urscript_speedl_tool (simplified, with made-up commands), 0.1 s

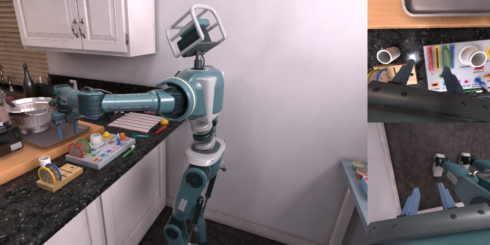R 229 1051 1416, -3 96 -27, -18 -28 -94, 40. L -532 468 1001, -7 99 8, 66 -1 75, 64. Base. Camera 1529, 1 37 93, 100 -2 0

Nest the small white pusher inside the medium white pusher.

right: speedl(in_tool([0.000, 0.000, 0.000, 0.00, 0.00, 0.00]), a=5)
right: rq_move(161)
left: speedl(in_tool([-0.035, -0.218, 0.005, 0.01, -0.16, 0.08]), a=5)
left: rq_move(106)
set_base([0.000, 0.000, 0.00])
